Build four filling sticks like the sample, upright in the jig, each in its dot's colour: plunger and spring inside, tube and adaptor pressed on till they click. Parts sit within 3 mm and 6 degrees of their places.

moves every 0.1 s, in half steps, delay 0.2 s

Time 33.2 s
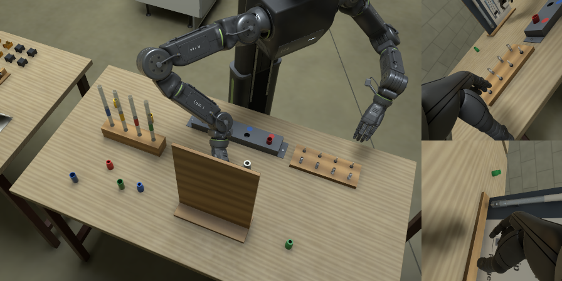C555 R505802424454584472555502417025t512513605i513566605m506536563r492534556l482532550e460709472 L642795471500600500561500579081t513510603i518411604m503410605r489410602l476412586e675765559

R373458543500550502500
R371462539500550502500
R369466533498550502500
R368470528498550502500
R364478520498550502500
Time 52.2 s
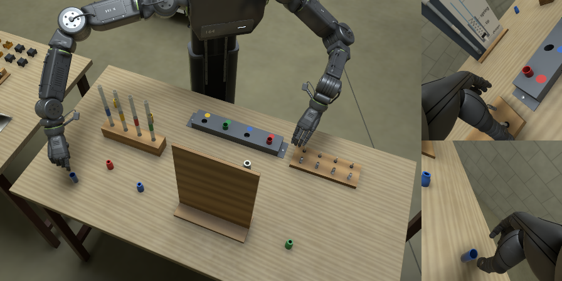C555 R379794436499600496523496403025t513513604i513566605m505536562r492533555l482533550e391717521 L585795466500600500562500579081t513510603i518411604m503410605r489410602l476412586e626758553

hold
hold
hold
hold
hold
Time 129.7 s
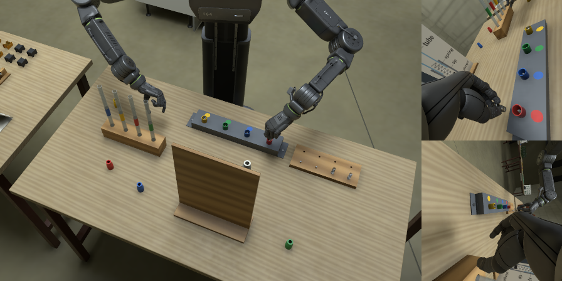C555 R451795494506584446599500512026t513513604i512566605m506537562r492534556l482533550e390719566 L559794465501600500593499537003t513469604i520454605m505452605r492465550l482466545e625746530

L380488565501520502500
L381490567499520503500
L390500562498520501500
L404514554498518501500
L429530541500516500500
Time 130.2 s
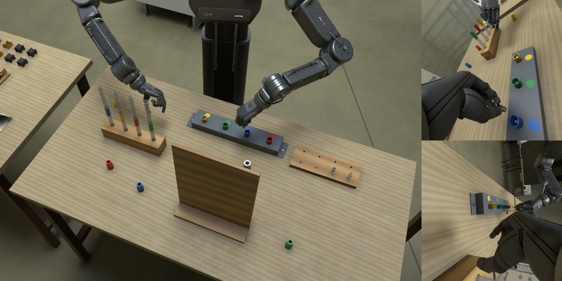C555 R451795494506584446599500512026t513513604i512566605m506537562r492534556l482533550e390719566 L532792479501600500597499523003t513469604i520454605m505452605r492465550l482466545e616752524

L455538526501512502500
L480530514501508502500
Lt500495498r500500499
hold
L501500502
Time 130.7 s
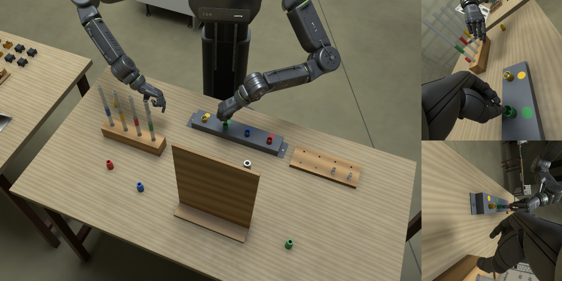C555 R451795494506584446599500512026t513513604i512566605m506537562r492534556l482533550e390719566 L517797487500600500599500513003t513469604i520454605m505452605r492465550l482466545e607758521

hold
hold
L503500501
L503502501
L504510502
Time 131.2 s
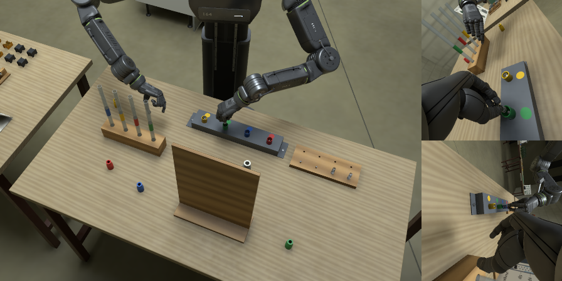C555 R451795494506584446599500512026t513513604i512566605m506537562r492534556l482533550e390719566 L517798487500600500599500512003t512469604i520454605m505452605r492465549l482466545e606758521

L504516502
L504522502
L503526501
L501526502
L501524502
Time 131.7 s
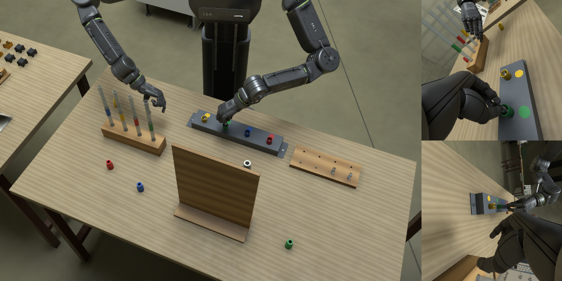C555 R451795494506584446599500512026t513513604i512566605m506537562r492534556l482533550e390719566 L517800487500600500599500512003t512469604i520454605m505452605r492465549l482466545e606759522

L501518502
hold
hold
hold
hold
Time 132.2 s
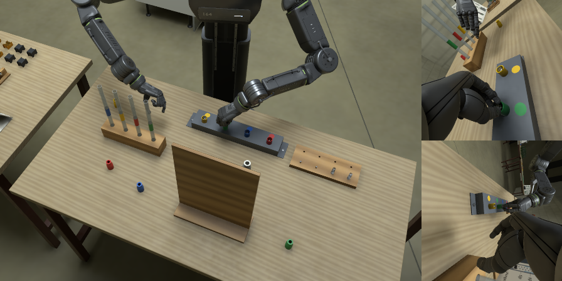C555 R451795494506584446599500512026t513513604i512566605m506537562r492534556l482533550e390719566 L517805487500600500599500512003t512469604i520454605m505452605r492465549l482466545e606760523

hold
hold
L504498502
hold
hold
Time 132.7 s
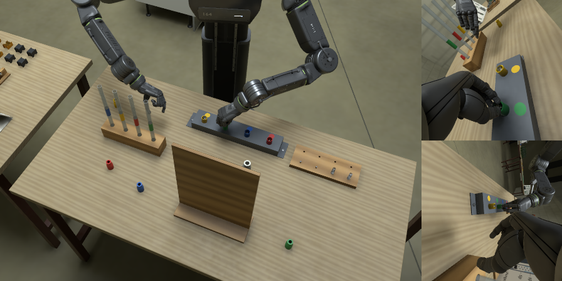C555 R451795494506584446599500512026t513513604i512566605m506537562r492534556l482533550e390719566 L517805487500600500599500512003t512469604i520454605m505452605r492465549l482466545e606760523

hold
Lt500496499
L501498502t500499500i500501500m500501500
Lt500501500i500499500m500499500
L501494502t500501500i500498500m500498500
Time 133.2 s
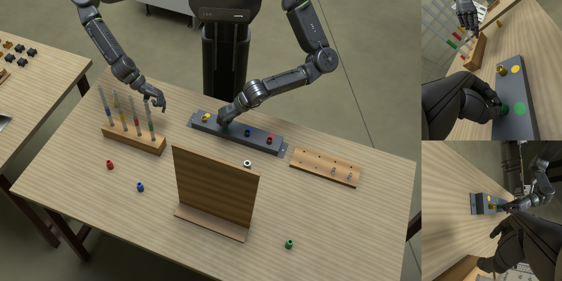C555 R451795494506584446599500512026t513513604i512566605m506537562r492534556l482533550e390719566 L518805487500600500599500512003t512469604i520454605m505452605r492465549l482466545e606760523

L503480501500498500500t500502500i500498500m500498500
L507464500500494500500t500502500i500497500m500497500
L526450489500486500500t500506500i500493500m500494500r500500501l500500501
L551444477500476500500t501509500i500489500m500491500l500501502
L581456460500470500500r500500503
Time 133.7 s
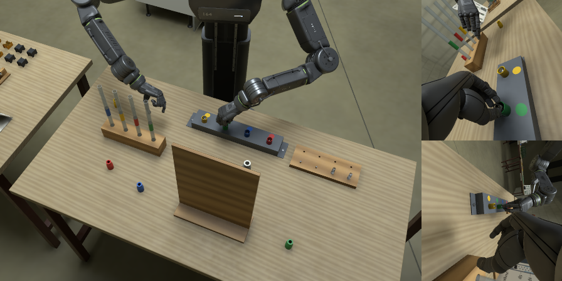C555 R451795494506584446599500512026t513513604i512566605m506537562r492534556l482533550e390719566 L518802487500600500599500513008t512471604i520451606m505450605r492465549l482466545e606759523

L604472449500466500500l501501502
L619488442500466500500l501501502
L624498439500466500500t500501500r500500502l500500501
L627502440499466498500t500501500l500500502
L626504438499466498500
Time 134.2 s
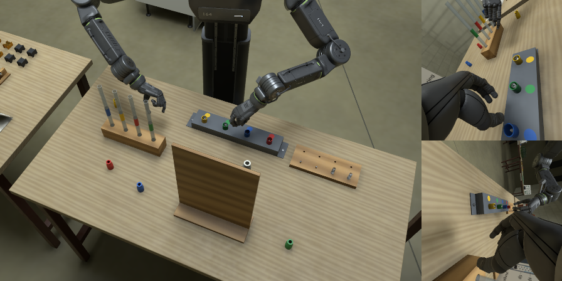C555 R451795494506584446599500512026t513513604i512566605m506537562r492534556l482533550e390719566 L533795479500600500595500533027t513480604i520440606m505441605r492465552l482467548e617753526

L626504438499466498500r500501501
L624504439500466500500
L626502438498466501500
L626502438499466498500r500501501
L626504438499466498500
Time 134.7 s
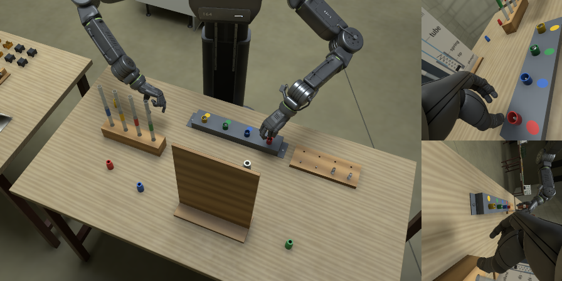C555 R451795494506584446599500512026t513513604i512566605m506537562r492534556l482533550e390719566 L559796466500600501584500554028t513481604i520440606m505441605r492466554l482468550e627746533

L624504439499464498500
L624504439499464498500
L624502439499464498500e503486494
L624504439499466498500
L623506440497466499500
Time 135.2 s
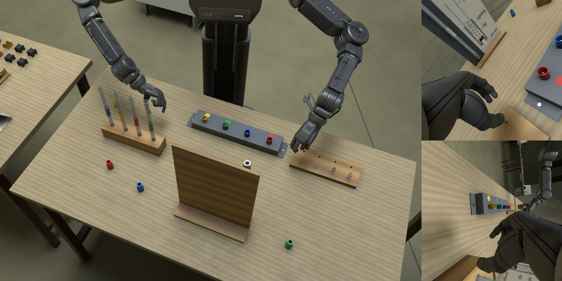C555 R451795494506584446599500512026t513513604i512566605m506537562r492534556l482533550e390719566 L584796453500600501568500573028t513481604i520440606m505441605r492467555l482467550e631742536

L616516444497466499500
L601528451499466498500
L572538465499470498500
L545544478499476498500
L522534490
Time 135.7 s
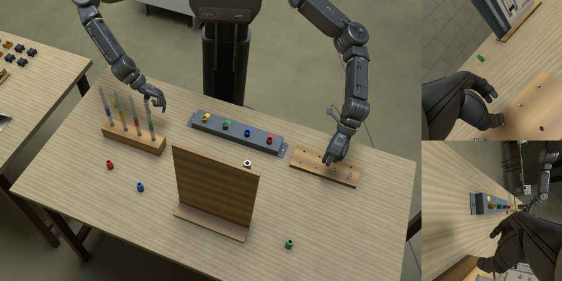C555 R451795494506584446599500512026t513513604i512566605m506537562r492534556l482533550e390719566 L609799441499600500549500587028t513481604i520440606m505441605r492467555l482467550e629742532

hold
hold
hold
hold
hold
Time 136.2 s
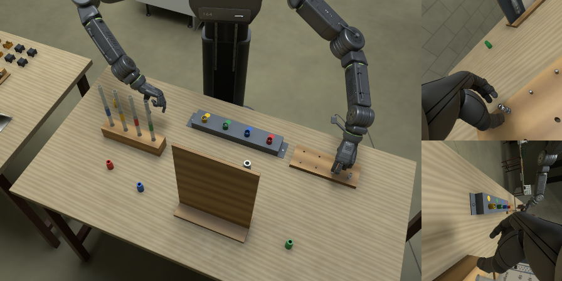C555 R451795494506584446599500512026t513513604i512566605m506537562r492534556l482533550e390719566 L615805437500600500539500592028t513481604i520440606m505441605r492467555l482467550e626745530

hold
L498498504
L497498502
hold
hold
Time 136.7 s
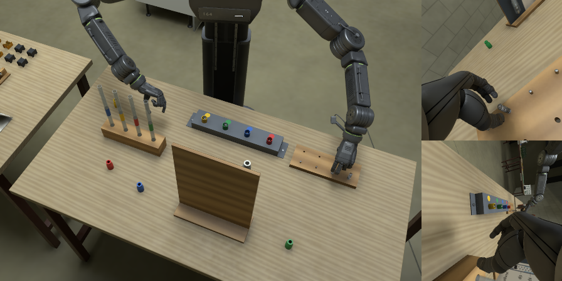C555 R451795494506584446599500512026t513513604i512566605m506537562r492534556l482533550e390719566 L615805437500600500539500592028t513481604i520440606m505441605r492467555l482467550e627745530

hold
L499508503t500498500i500504500m501502500
L499516503t500495500i500506500m501505500
L499522503i500506500
L499522503t500496500i500506500m500505500
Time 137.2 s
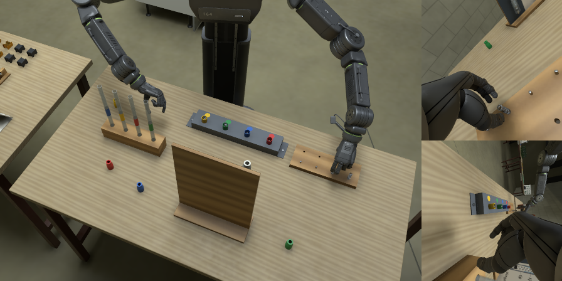C555 R451795494506584446599500512026t513513604i512566605m506537562r492534556l482533550e390719566 L614805437500600500539500592027t513480604i520441606m505441605r492467555l482467550e626745530

Lt500496500i500506500m500505500
Li500506500m500505500
Lt500496500i500506500m500505500
L499500503t500496500i500507500m500505500
Lt500496500i500506499m500505500
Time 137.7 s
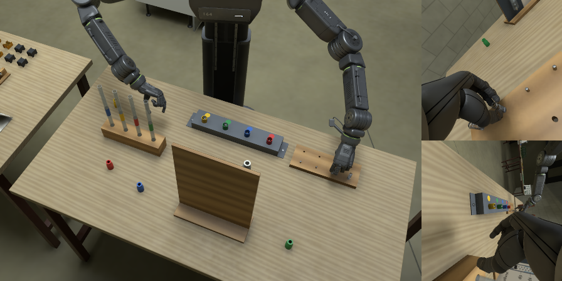C555 R451795494506584446599500512026t513513604i512566605m506537562r492534556l482533550e390719566 L614809437500600500539500592012t513474604i520451606m506449605r492467555l482467550e625746530

hold
Lt500496499m499502499
L501496502t500494498m499502498r500500498l501500498
L501480502t501492498i499502500m499504498
L498460504i499503499r500500497
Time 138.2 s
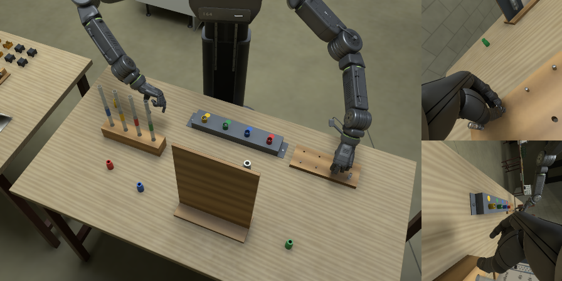C555 R451795494506584446599500512026t513513604i512566605m506537562r492534556l482533550e390719566 L614809438500600500539500592004t513472605i520457605m506453606r492467555l482467550e625747530

L478440513500504500500t500494498m500505498l500500498
L453432527500508500500r500500498
L421442544500510500500
L399458557500510500500e529474527
L383474566501510502500i500501500r500499498l500499499e521484525
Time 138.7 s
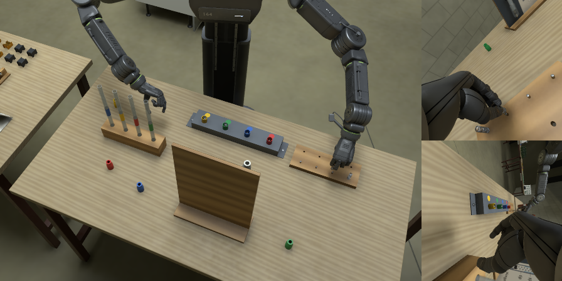C555 R451795494506584446599500512026t513513604i512566605m506537562r492534556l482533550e390719566 L611802439500600500541500591002t513470604i520458605m505453606r492467552l482467547e628743532

L376482570501510502500
L375486571501512502500
L374486569501512502500
L374488569501512502500
L374488569501512502500
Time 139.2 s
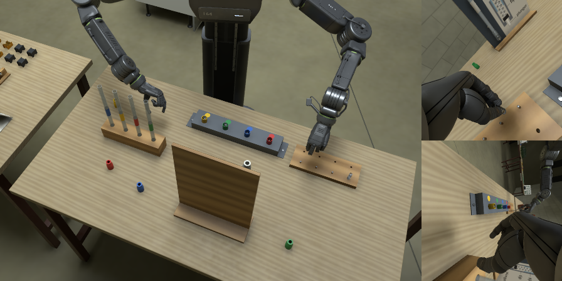C555 R451795494506584446599500512026t513513604i512566605m506537562r492534556l482533550e390719566 L589795451501600499547500588002t513470604i520458605m505453606r492466550l482466546e633740537

L375488571501510502500
L375486571501510502500
L375486568501510502500
L377488567501512502500
L384498563500512500500
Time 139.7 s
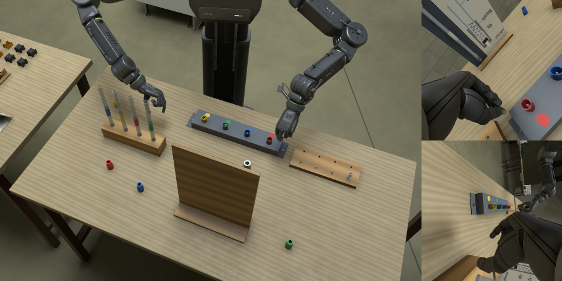C555 R451795494506584446599500512026t513513604i512566605m506537562r492534556l482533550e390719566 L563793465501600500554500584002t513470604i520458605m505453606r492466550l482466546e630745537

L397510558500512500500
L424528544
L453538527501508502500t499494498m500506497r500499499l500499499
L479532515
L492518507
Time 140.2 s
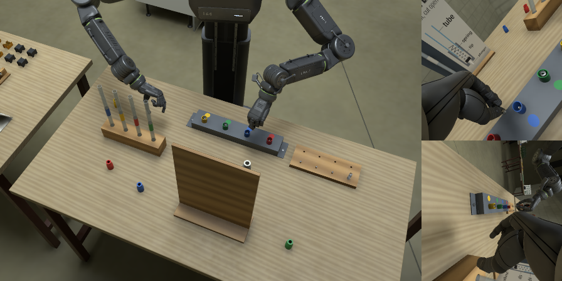C555 R451795494506584446599500512026t513513604i512566605m506537562r492534556l482533550e390719566 L541794476501600500560500580002t513470604i520458605m505453606r492466550l482466546e620755532

hold
hold
hold
hold
hold
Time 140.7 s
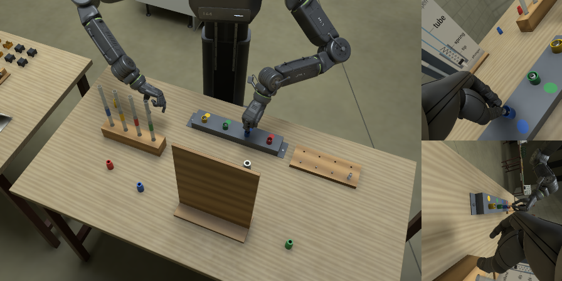C555 R451795494506584446599500512026t513513604i512566605m506537562r492534556l482533550e390719566 L538798478500600500562500579002t513470604i520458605m506453605r492465549l482465545e618757533

L503500501
hold
L504500502
hold
hold
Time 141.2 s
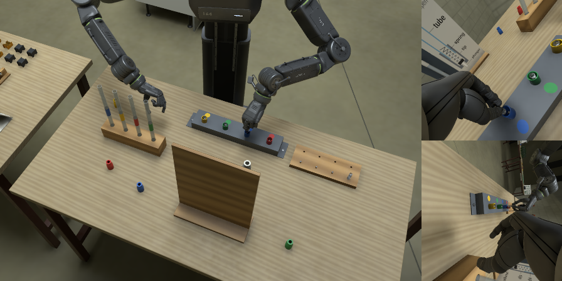C555 R451795494506584446599500512026t513513604i512566605m506537562r492534556l482533550e390719566 L538798478500600500562500579002t513470604i520458605m506453605r492465549l482465545e618757533

hold
L498500501
L497502502
L497508502
L498516501
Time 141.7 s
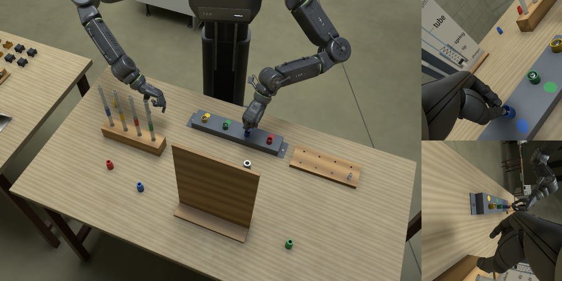C555 R451795494506584446599500512026t513513604i512566605m506537562r492534556l482533550e390719566 L538798478500600500562500579002t513470604i520458605m506453605r492465549l482465545e619757533

L501522502e497504499
L501526502e498504501
L502526503
L501524502
L502518503
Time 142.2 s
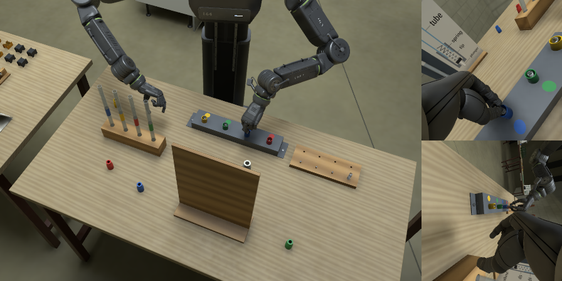C555 R451795494506584446599500512026t513513604i512566605m506537562r492534556l482533550e390719566 L537801478500600500562500579002t513470604i520458605m506453605r492465549l482465545e618758533

hold
hold
hold
hold
hold
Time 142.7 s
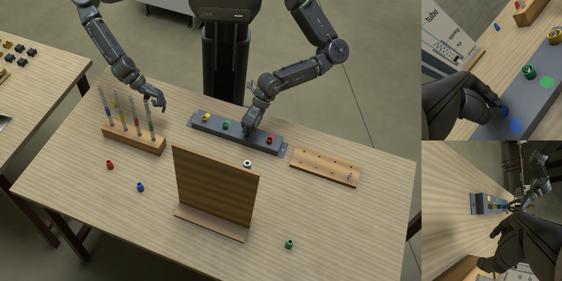C555 R451795494506584446599500512026t513513604i512566605m506537562r492534556l482533550e390719566 L537805478500600500562500579002t513470604i520458605m506453605r492465549l482465545e618759534

L500498500t499497499m500503499
Lt500501500i500501500m500501500
L501496502i500499500m500499500
L501494502t500501500i500498500m500498500
L503478501500498500500t500502500i501494501m500497500
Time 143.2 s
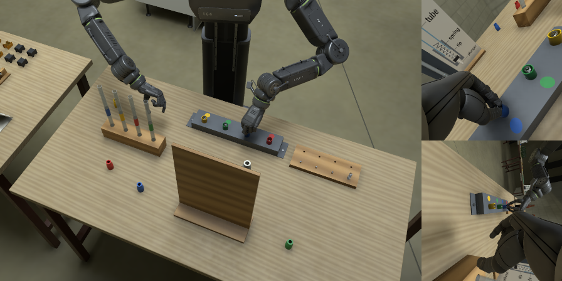C555 R451795494506584446599500512026t513513604i512566605m506537562r492534556l482533550e390719566 L537805478500600500562500579003t513471604i520458605m506453606r492465549l482465545e617759534

L506462499500496500500t500503500m500497500
L528448488500492500500t500508500i501485500m500492499r500500502l500500501
L555444475500486500500t500509500i500484500m500490499r500502503
L587458459500482500500t500506500i500487500r500502503l501502503
L610476447500482500500i499492499r500502503
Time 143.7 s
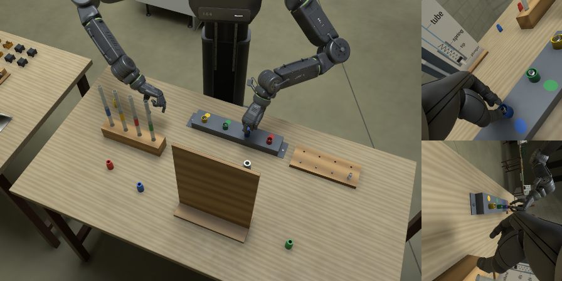C555 R451795494506584446599500512026t513513604i512566605m506537562r492534556l482533550e390719566 L538801478500600500561500579009t513474604i520456606m506449606r492465549l482465545e619757533

L624492439500482500500r500500502l500501503
L630498436500482500500l500500502
L631500435500480500500r500500501
L630502436499480498500m499500500r500500501l500500501
L631504435497480499500r500500501l500500501
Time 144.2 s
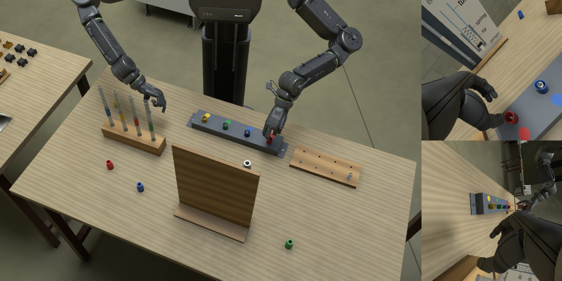C555 R451795494506584446599500512026t513513604i512566605m506537562r492534556l482533550e390719566 L559795467500600501550500587029t513481604i520440605m506440605r492467554l482467549e628748536

L630504436497480499500
L631504435499480498500r500499501
L631504435499480498500
L630504436500482500500
L630502436499482498500
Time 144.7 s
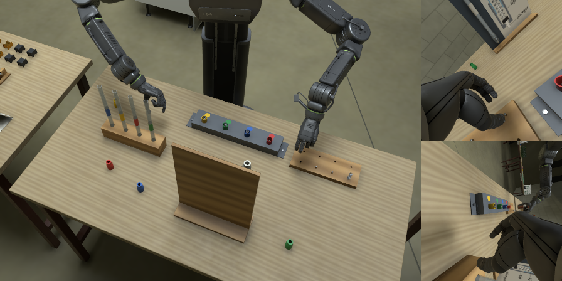C555 R451795494506584446599500512026t513513604i512566605m506537562r492534556l482533550e390719566 L583796455500600500539500592029t513481604i520440605m505440605r492467555l482467550e633742538

L628504437499482498500
L628506437499480498500
L619516442499480498500
L606526448499480498500
L576540463499484498500
